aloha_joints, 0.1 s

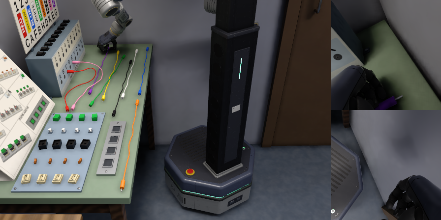R joints 73 -40 3 93 11 -52 -83, 72 -241 694, -50 0 -86, 86 0 -50, 9, tips 18 30 107, 17 65 108, 6 43 74, -10 40 66, -21 39 60. L joints 60 52 -118 71 9 -57 126, 503 358 778, 20 -10 -97, -45 -89 0, 10, tips 17 -29 106, 18 -65 108, 6 -43 74, -10 -40 66, -22 -39 60. Torso joints 692. Base. Camera -1093 826 1531, 73 -37 -58, -47 -88 -4
[1.051, 0.904, -2.064, 1.236, 0.156, -0.997, 2.193, 0.10, 0.017, -0.029, 0.106, 0.018, -0.065, 0.108, 0.006, -0.043, 0.074, -0.010, -0.040, 0.066, -0.022, -0.039, 0.060, 1.281, -0.694, 0.060, 1.618, 0.198, -0.907, -1.448, 0.10, 0.018, 0.030, 0.107, 0.017, 0.065, 0.108, 0.006, 0.043, 0.074, -0.010, 0.040, 0.066, -0.021, 0.039, 0.060, 0.692, 0.000, 0.000, 0.000]

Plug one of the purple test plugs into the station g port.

[1.047, 0.897, -2.063, 1.223, 0.151, -0.990, 2.195, 0.11, 0.017, -0.029, 0.107, 0.018, -0.064, 0.108, 0.006, -0.043, 0.074, -0.010, -0.041, 0.066, -0.021, -0.039, 0.060, 1.282, -0.694, 0.059, 1.619, 0.196, -0.907, -1.447, 0.10, 0.017, 0.029, 0.106, 0.018, 0.065, 0.108, 0.006, 0.043, 0.074, -0.010, 0.040, 0.066, -0.021, 0.039, 0.059, 0.692, 0.000, 0.000, 0.000]
